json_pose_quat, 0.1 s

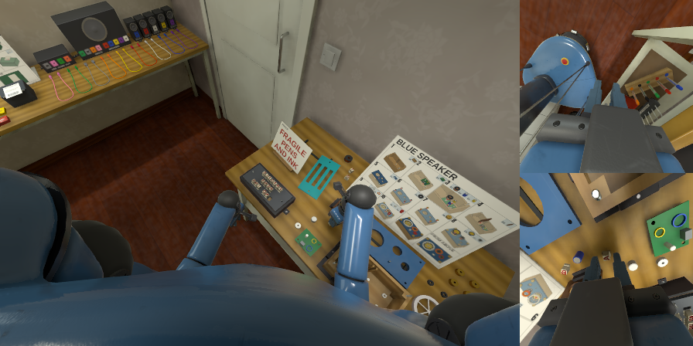R 384 -233 819, 0 0 -100, -56 83 0, 26. L 356 167 697, 0 0 -100, 93 -36 0, 20. Base. Camera 97 12 1586, 50 9 -86, 17 -98 0
{"right": {"position": [0.384, -0.233, 0.819], "rotation": [0.000, -0.295, 0.955, -0.002], "gripper": 0.026}, "left": {"position": [0.356, 0.167, 0.697], "rotation": [0.000, 0.823, 0.568, 0.002], "gripper": 0.020}, "base": [0.000, 0.000, 0.000]}

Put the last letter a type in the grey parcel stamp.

{"right": {"position": [0.388, -0.234, 0.802], "rotation": [0.000, -0.300, 0.954, -0.002]}, "left": {"position": [0.356, 0.167, 0.698]}}
